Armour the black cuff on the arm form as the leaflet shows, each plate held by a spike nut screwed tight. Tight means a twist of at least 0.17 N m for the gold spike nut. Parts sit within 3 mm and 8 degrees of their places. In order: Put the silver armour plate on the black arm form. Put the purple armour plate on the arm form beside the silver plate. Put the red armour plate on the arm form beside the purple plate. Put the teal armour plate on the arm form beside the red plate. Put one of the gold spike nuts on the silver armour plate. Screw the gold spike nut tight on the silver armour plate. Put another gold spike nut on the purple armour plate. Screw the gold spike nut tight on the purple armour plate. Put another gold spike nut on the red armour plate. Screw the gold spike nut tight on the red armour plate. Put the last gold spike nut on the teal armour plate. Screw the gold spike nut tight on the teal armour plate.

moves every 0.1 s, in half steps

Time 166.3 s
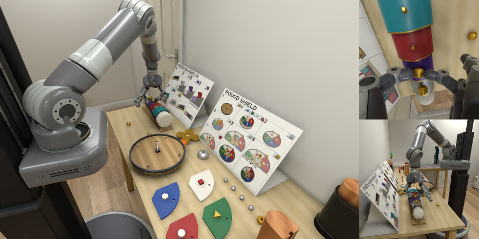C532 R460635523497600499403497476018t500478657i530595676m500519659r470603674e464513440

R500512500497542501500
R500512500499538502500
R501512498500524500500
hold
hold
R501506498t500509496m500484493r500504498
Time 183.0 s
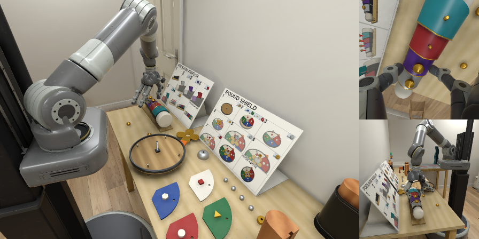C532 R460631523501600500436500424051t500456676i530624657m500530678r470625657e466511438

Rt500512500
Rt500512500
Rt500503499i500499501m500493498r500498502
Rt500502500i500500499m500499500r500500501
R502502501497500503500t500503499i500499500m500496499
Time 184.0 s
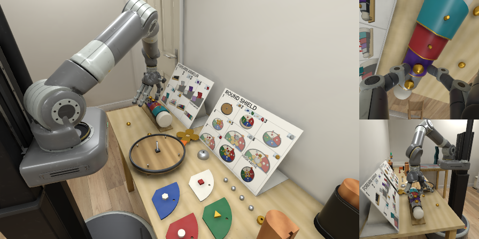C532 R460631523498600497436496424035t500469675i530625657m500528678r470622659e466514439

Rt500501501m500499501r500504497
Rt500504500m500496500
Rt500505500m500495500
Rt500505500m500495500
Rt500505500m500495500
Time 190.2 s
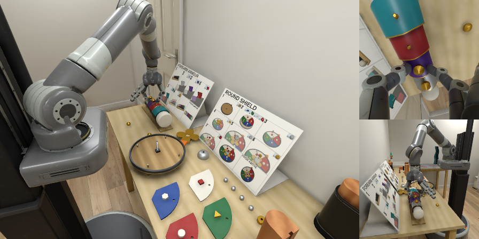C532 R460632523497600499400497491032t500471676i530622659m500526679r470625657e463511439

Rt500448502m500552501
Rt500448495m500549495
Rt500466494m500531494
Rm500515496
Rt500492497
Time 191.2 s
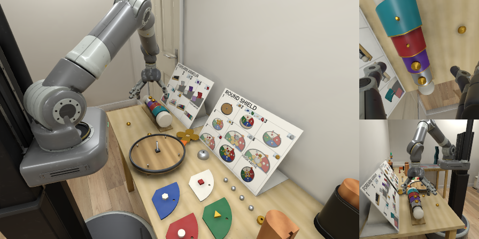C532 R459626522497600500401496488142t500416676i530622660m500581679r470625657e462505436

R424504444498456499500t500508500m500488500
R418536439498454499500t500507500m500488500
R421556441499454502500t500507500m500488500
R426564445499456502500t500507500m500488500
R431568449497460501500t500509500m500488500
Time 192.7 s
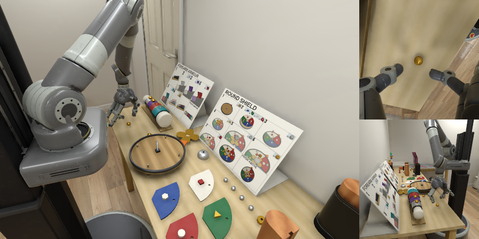C532 R424647496497600497432496427053t500454672i530621660m500530660r470625657e456505439

Rt500512488
Rt500508494m500499500
Rt500499504i500502498m500494498r500499501
Rt500494505i500503497m500501500r500499500
Rt500499499m500501500
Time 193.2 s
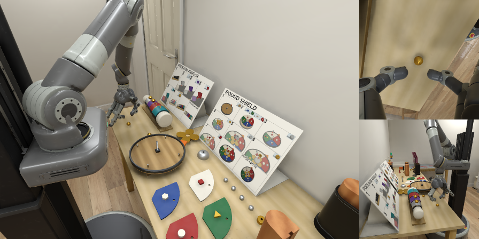C532 R424647496497600497432496427037t500466660i530621660m500526659r470624657e456505439

R500504500t500503496r500501499
R501524498
R499548497502498501500
R499556497t500503500i500505496r500504496
R501548498
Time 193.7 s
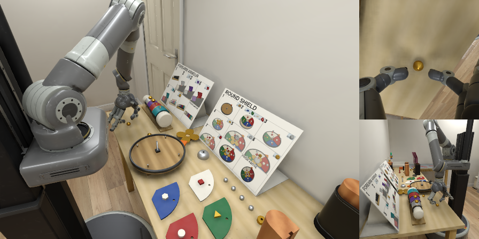C532 R424656496497600497433496426038t500467658i530621660m500528660r470622659e456510443

R501534498
R501522498501500498500i500501499r500504496
R500512500
hold
hold
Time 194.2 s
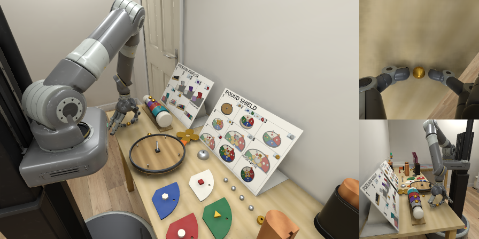C532 R424661496498600498432497426035t500470657i530625657m500528660r470621660e455513446

Rt500502501m500497501r500503497
Rt500504501m500496501
Rm500495500
R499502497t500504501m500495500
Rt500503500m500495500
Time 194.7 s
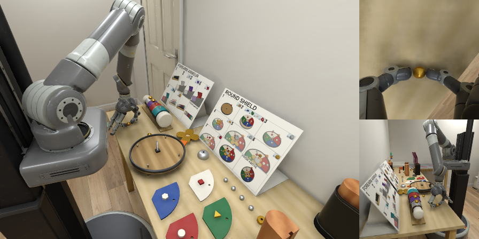C532 R424661496498600498433497426027t500473658i530625657m500523660r470620661e455513446

Rt500503500m500495500
Rt500503500m500495500
Rt500499500m500499499
Rt500500499i500498502m500497498r500503497
Rt500502499i500493506m500494497r500499501
Ri500493506r500494504
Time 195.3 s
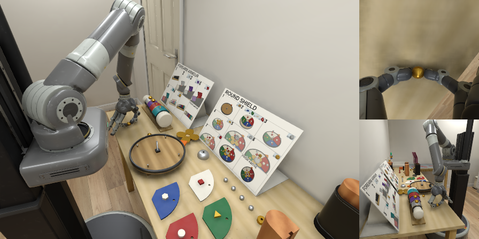C532 R424661496498600498433497426021t500474657i530621660m500519660r470619662e455513446

Rt500504499i500492506r500493506
Ri500492506m500495498r500493505
Ri500492506r500492505
Ri500492505r500492505
Ri500492505r500492505
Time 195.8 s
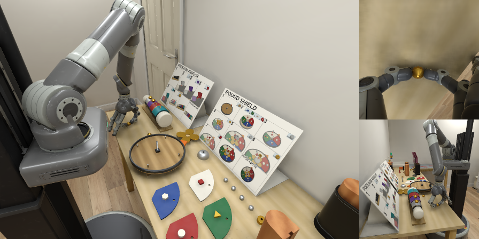C532 R424661496498600497433496426021t500475657i530612667m500519660r470607670e455513446

Ri500492505r500492505
R502500501
R502494501i500492505
R502484501
R504462502i500492505
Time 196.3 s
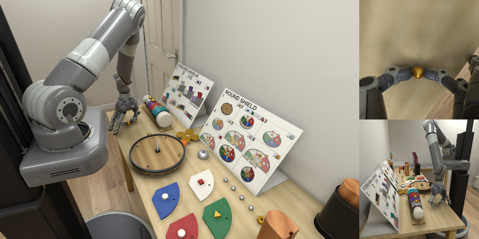C532 R424658496498600497432496426021t500475657i530605671m500519660r470600675e455512445

R505438502i500492504
R515412507500498500500
R526394510500496500500i500495502
R551394519500494500500i500495502
R575406527497492501500
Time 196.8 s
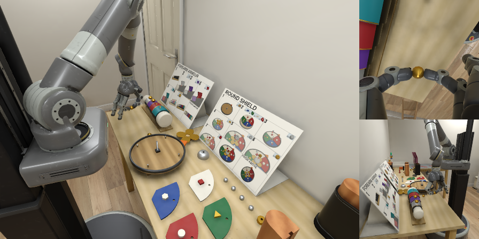C532 R433632499498600498435497424021t500475657i530596675m500519660r470600675e458499432

R599436538497488501500
R612464544497486501500
R606486541500488500500
R595502536500490500500
R574508527500492500500
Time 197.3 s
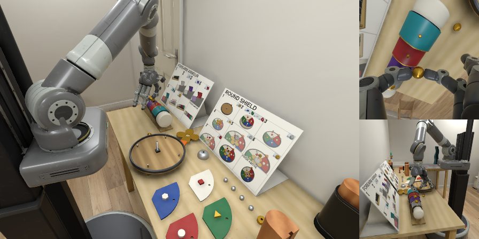C532 R461626510497600496444495417021t500475657i530595676m500519660r470600675e468503429

R553510519501494498500
R529506509
hold
hold
R500500500
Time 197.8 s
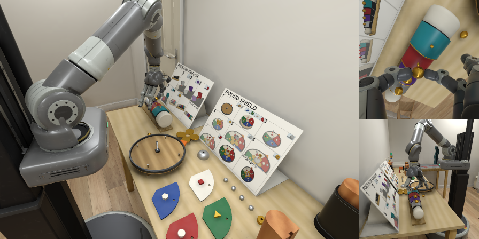C532 R466627511498600497446496416021t500475657i530595676m500519660r470600675e471506430

hold
R500510500
R499520497
R499522497
R498514499
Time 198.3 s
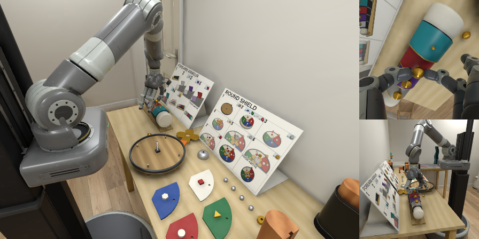C532 R466631511498600497446496416021t500475657i530595676m500519660r470600675e471508430

R500506500
R500502500
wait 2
R499500497
R499502497
R501506498
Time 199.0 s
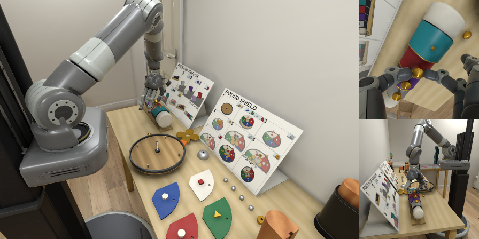C532 R466632511498600497446496416021t500475657i530595676m500519660r470600675e471508431

R501508498
R501508498
R498508499500502500500
R498506499500512500500
R498502499500526500500
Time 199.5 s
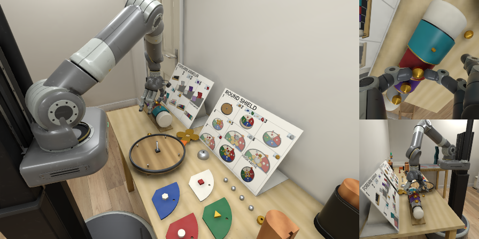C532 R466634511498600497442496418020t500475657i530595676m500519660r470600675e472509431

R498502499500532500500
R500502500500532500500
R500500500500534500500
R500500500500534500500
R500500500500534500500
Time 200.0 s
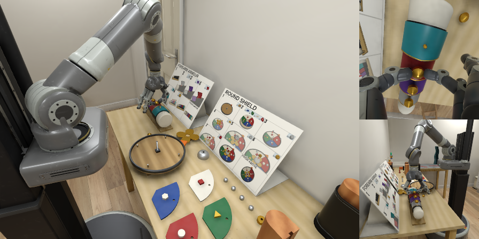C532 R466634511497600498420496441020t500475657i530595676m500519660r470600675e470508432

R500500500500532500500
R500500500500520500500
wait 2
Rt500503499m500496499
Rt500501500m500499500
Rt500499500m500501500
Rt500498500m500502500
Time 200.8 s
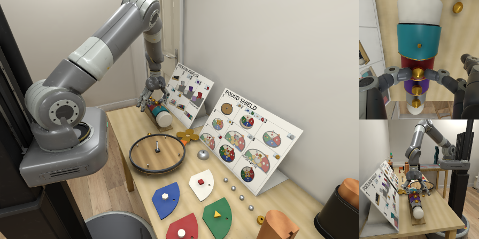C532 R466634511497600498411496454022t500474657i530595676m500519660r470600675e469507432

Rt500497500m500502500
Rt500498500
hold
Rt500501500i500511494m500502500r500509494
Ri500517491m500502500r500514491
R500500500t500502501i500517490m500502500r500515490
Ri500515490r500515489
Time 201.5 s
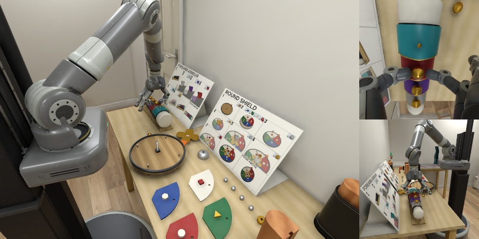C532 R466634511497600498411496454027t500473657i530610668m500523660r470612667e469507432

Ri500512491
hold
R501500498i500504497
R516498494502500496500
R529496493503502493500
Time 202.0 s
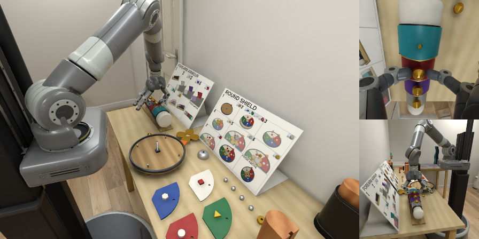C532 R467634511498600498411497454026t500474658i530621660m500524660r470621660e469507432

R520496505i500501499r500501499
R504498521
R497500536m500495498
R491500540m500492497
R466500511m500490497
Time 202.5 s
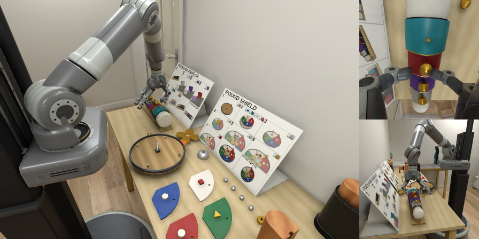C532 R468633516500600499411500455031t500474658i530622659m500529662r470622659e468509435

R445500475m500491497
R468498464i500501500m500498499r500501499
R506498468i500501499m500502500r500502499
R516504455t500505498m500503501
R516502450t500507497
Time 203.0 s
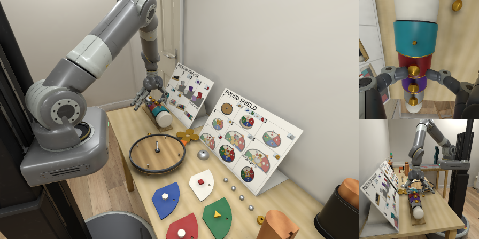C532 R464633510501600500411500454032t500467660i530623658m500523659r470624657e467504431

R530502483t500510496
R550500525t500509496
R532502536500500500500t500504498i500501500
R495502531t500499500
R484498541t500498501m500494499
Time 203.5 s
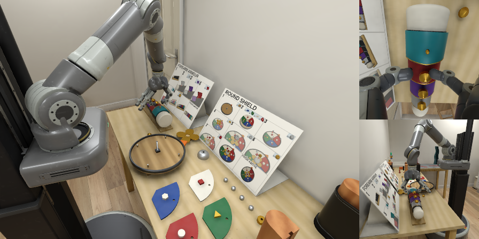C532 R470634511500600499411499454030t500476656i530624657m500530662r470624658e469507432

R485500544m500492497
R466500511m500490497
R446500474m500492497
R466498463m500498500r500500499
R506498468i500500499m500502500
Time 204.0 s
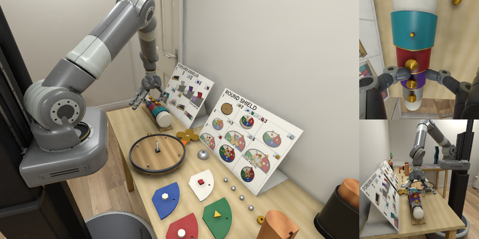C532 R461633513501600501411501454027t500470659i530624658m500521659r470624658e465505433

R518504455m500503501r500501499
R517504448t500506498i500501499
R531502481t500509497
R550500525t500509497
R532502536t500504499
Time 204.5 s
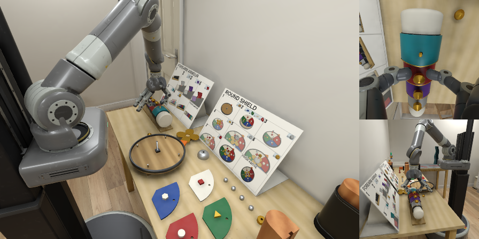C532 R469633508500600500411500454027t500474658i530625657m500524660r470625657e469505430

R495502531t500500501
R484498541t500498501m500495499
R485500544m500491497
R466500511m500490496
R443498475m500491497
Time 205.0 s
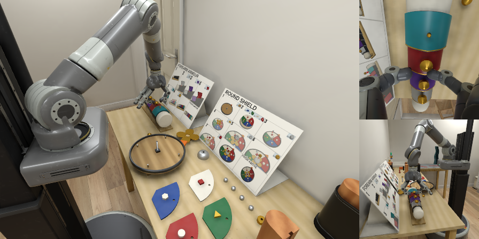C532 R466634516500600499411500454026t500474658i530625657m500524660r470625657e467508435

R466498463m500498500
R506500468m500502501
R519504454t500504498
R512504444t500506498
R498504462t500509497
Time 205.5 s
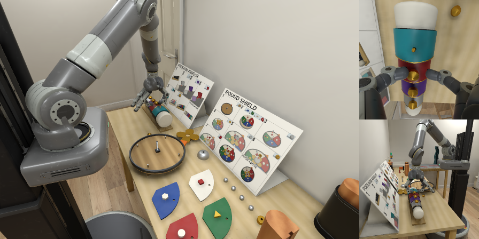C532 R465634506500600500411500454032t500468660i530625657m500523660r470625657e467503430

Rt500510497
Rt500510496
Rt500510496
hold
R508498506t500510496
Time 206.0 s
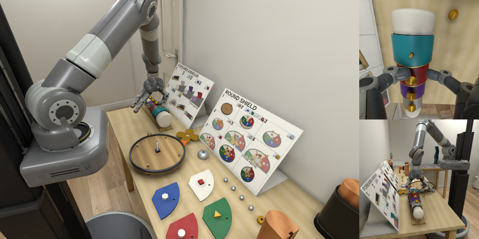C532 R465634506500600500411500455029t500471659i530625657m500523660r470625657e468502429

R542498523t500510496
R545498536
R511502534t500500499
R484500536t500495502
R485500548m500493499
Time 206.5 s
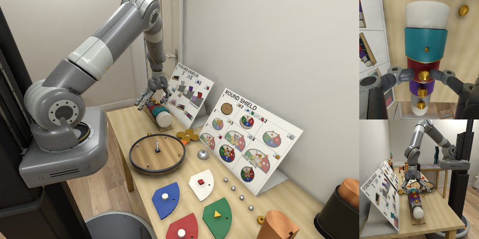C532 R469634512500600500411499454029t500479656i530625657m500531662r470625657e469508432

R478502530t500495502m500491498
R452500489m500491497
R452498465
R490498465m500501500
R515502463
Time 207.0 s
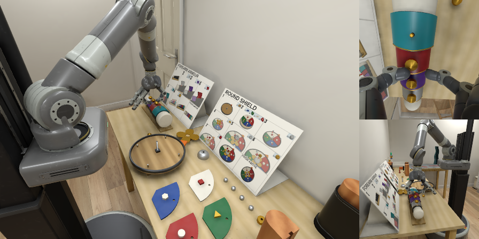C532 R461633513501600501411501454028t500470659i530625657m500522659r470625657e466505433

R514504449t500506498
R521504463t500508498
R545504503t500510497
R546502534t500508497
R511502534t500501499
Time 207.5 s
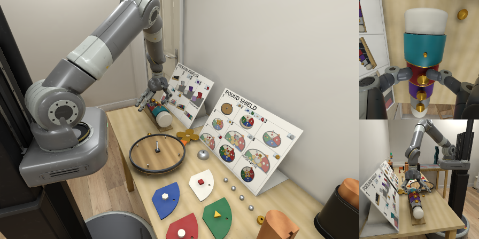C532 R470634509500600500411500454026t500475658i530625657m500524660r470625657e470506431

R484498535t500499501
R486500546t500497501m500493498
R480500530t500498501m500491497
R452500489m500490497
R452498465m500495499
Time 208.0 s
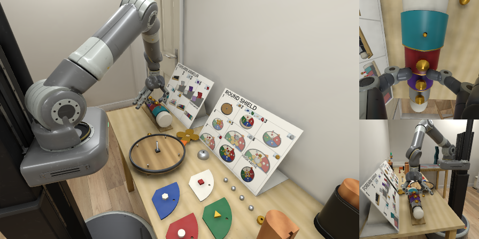C532 R464634515500600499411500454025t500474658i530625657m500523659r470625657e466508435

R489498466m500501500
R515502463
R517502448t500506498
R522502462t500508497m500501501
R544502504t500510496
